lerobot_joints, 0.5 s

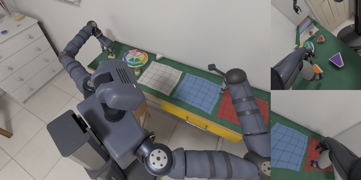R joints 100 50 -75 103 72 -88 51, 576 -221 997, 0 0 -100, 100 0 0, 25, tips 15 19 125, 15 75 126, 7 44 74, -10 40 66, -21 39 60. L joints 74 91 -66 70 127 -99 -89, 379 577 893, 2 -3 -100, -29 96 -3, 40, tips 16 -9 125, 15 -84 126, 6 -44 74, -10 -41 65, -22 -39 59. Torso joints 538. Base. Camera -58 -277 1643, 37 47 -80, 74 -67 -5
{"right_j1.pos": 99.8, "right_j2.pos": 49.8, "right_j3.pos": -75.1, "right_j4.pos": 102.8, "right_j5.pos": 71.9, "right_j6.pos": -87.9, "right_j7.pos": 50.8, "right_grip.pos": 26, "right_thumb_x.pos": 14.8, "right_thumb_y.pos": 18.9, "right_thumb_z.pos": 124.6, "right_index_x.pos": 15.1, "right_index_y.pos": 74.8, "right_index_z.pos": 125.8, "right_middle_x.pos": 6.6, "right_middle_y.pos": 43.6, "right_middle_z.pos": 73.7, "right_ring_x.pos": -9.8, "right_ring_y.pos": 40.3, "right_ring_z.pos": 65.9, "right_little_x.pos": -21.4, "right_little_y.pos": 39.3, "right_little_z.pos": 59.6, "left_j1.pos": 74.5, "left_j2.pos": 91.4, "left_j3.pos": -66.1, "left_j4.pos": 70.1, "left_j5.pos": 126.7, "left_j6.pos": -98.8, "left_j7.pos": -88.9, "left_grip.pos": 42, "left_thumb_x.pos": 15.6, "left_thumb_y.pos": -9.0, "left_thumb_z.pos": 124.6, "left_index_x.pos": 15.3, "left_index_y.pos": -84.3, "left_index_z.pos": 125.8, "left_middle_x.pos": 6.3, "left_middle_y.pos": -43.7, "left_middle_z.pos": 74.2, "left_ring_x.pos": -10.1, "left_ring_y.pos": -40.7, "left_ring_z.pos": 65.4, "left_little_x.pos": -21.7, "left_little_y.pos": -39.4, "left_little_z.pos": 59.0, "t1.pos": 537.7, "forward.pos": 0.0, "left.pos": 0.0, "turn_left.pos": 0.0}

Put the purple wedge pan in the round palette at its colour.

{"right_j1.pos": 99.8, "right_j2.pos": 49.7, "right_j3.pos": -75.1, "right_j4.pos": 102.7, "right_j5.pos": 71.9, "right_j6.pos": -87.9, "right_j7.pos": 50.7, "right_grip.pos": 27, "right_thumb_x.pos": 14.7, "right_thumb_y.pos": 19.0, "right_thumb_z.pos": 124.6, "right_index_x.pos": 15.1, "right_index_y.pos": 74.7, "right_index_z.pos": 125.8, "right_middle_x.pos": 6.6, "right_middle_y.pos": 43.6, "right_middle_z.pos": 73.1, "right_ring_x.pos": -9.9, "right_ring_y.pos": 40.4, "right_ring_z.pos": 65.6, "right_little_x.pos": -21.2, "right_little_y.pos": 39.3, "right_little_z.pos": 59.7, "left_j1.pos": 76.6, "left_j2.pos": 103.3, "left_j3.pos": -72.9, "left_j4.pos": 82.1, "left_j5.pos": 131.8, "left_j6.pos": -95.3, "left_j7.pos": -89.8, "left_grip.pos": 42, "left_thumb_x.pos": 15.6, "left_thumb_y.pos": -8.7, "left_thumb_z.pos": 124.6, "left_index_x.pos": 15.3, "left_index_y.pos": -84.5, "left_index_z.pos": 125.8, "left_middle_x.pos": 6.3, "left_middle_y.pos": -43.7, "left_middle_z.pos": 74.3, "left_ring_x.pos": -10.2, "left_ring_y.pos": -40.4, "left_ring_z.pos": 64.9, "left_little_x.pos": -21.4, "left_little_y.pos": -39.4, "left_little_z.pos": 59.1, "t1.pos": 537.2, "forward.pos": 0.0, "left.pos": 0.0, "turn_left.pos": 0.0}
